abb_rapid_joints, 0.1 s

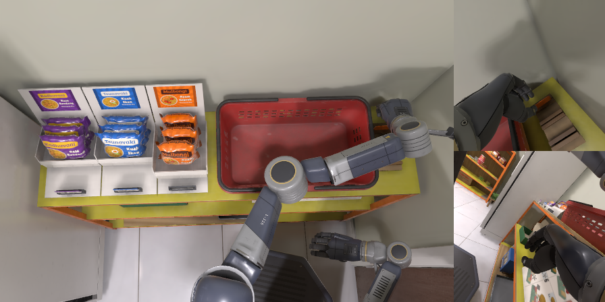R joints 38 -17 -19 106 59 -112 -101, 247 -56 727, -4 50 -87, -7 86 50, 17, tips 15 31 124, 21 63 125, 4 64 125, -12 64 121, -27 66 110. L joints -21 87 -66 40 38 -82 68, 622 -163 956, 1 -12 -99, -99 -15 0, 18, tips 15 -30 124, 21 -64 125, 4 -64 125, -13 -64 121, -28 -66 109. Torso joints 493. Base. Camera 149 215 2061, 26 5 -96, 21 -98 0
T_ROB_R: MoveAbsJ [37.8,-16.9,-18.7,105.7,59.4,-111.9,-100.6], vmax, fine, tool0;
T_ROB_R: g_MoveTo 17.4;
T_ROB_R: Set_thumb [15.1,30.8,123.9];
T_ROB_R: Set_index [20.9,62.8,124.9];
T_ROB_R: Set_middle [3.9,63.5,125.1];
T_ROB_R: Set_ring [-12.4,63.8,121.4];
T_ROB_R: Set_little [-27.3,66.2,109.6];
T_ROB_L: MoveAbsJ [-21.3,86.9,-66.1,39.9,38.1,-81.7,67.8], vmax, fine, tool0;
T_ROB_L: g_MoveTo 18.3;
T_ROB_L: Set_thumb [14.7,-30.4,124.3];
T_ROB_L: Set_index [20.9,-63.7,125.2];
T_ROB_L: Set_middle [4.4,-63.6,125.4];
T_ROB_L: Set_ring [-12.8,-64.0,121.3];
T_ROB_L: Set_little [-27.7,-66.2,109.1];
Set_torso [493.4];
Set_base [0.0,0.0,0.0];

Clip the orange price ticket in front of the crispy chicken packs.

T_ROB_R: MoveAbsJ [37.8,-16.9,-18.6,105.7,59.4,-112.0,-100.6], vmax, fine, tool0;
T_ROB_R: g_MoveTo 17.0;
T_ROB_R: Set_thumb [15.0,30.7,123.9];
T_ROB_R: Set_middle [4.0,63.0,125.1];
T_ROB_R: Set_ring [-12.4,64.4,121.6];
T_ROB_R: Set_little [-27.2,66.3,109.6];
T_ROB_L: MoveAbsJ [-21.1,85.7,-66.3,39.9,37.4,-80.3,68.3], vmax, fine, tool0;
T_ROB_L: g_MoveTo 18.1;
T_ROB_L: Set_thumb [14.7,-30.5,124.3];
T_ROB_L: Set_index [20.6,-64.5,124.6];
T_ROB_L: Set_middle [4.4,-62.9,125.5];
T_ROB_L: Set_ring [-13.0,-64.1,121.3];
T_ROB_L: Set_little [-27.6,-66.3,109.1];
